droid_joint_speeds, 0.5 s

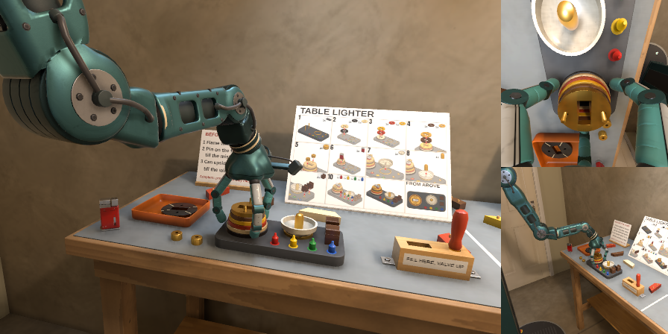R joints 7 15 79 -11 -56 -163, 531 -75 43, 0 0 -100, -93 36 0, 89, tips 0 -53 152, 46 26 153, -46 27 152. Torso joints 833. Base. Camera -19 -307 300, 90 37 -24, 39 -92 4

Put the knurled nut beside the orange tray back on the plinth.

[0.00, 0.00, 0.13, 0.01, -0.12, -0.03, 0.36, 0.000, 0.000, 0.000, 0.000, 0.000, 0.000, 0.000, 0.000, 0.000, 0.000, 0.000, 0.000, 0.000]
